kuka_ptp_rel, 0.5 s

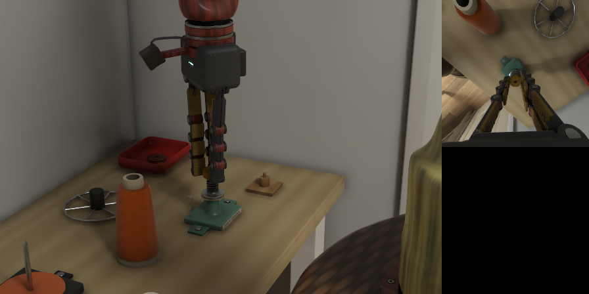R joints 28 22 35 88 0 34 89, 532 -266 84, 0 0 -100, 89 -46 0, 24. Torso joints 261. Base. Camera -82 457 496, 59 -71 -38, -78 -63 -1

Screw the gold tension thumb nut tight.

PTP_REL {A1 -0.16, A2 0.09, A3 0.00, A4 -0.19, A5 -0.06, A6 0.20, A7 63.80}
GRIP(0.0)
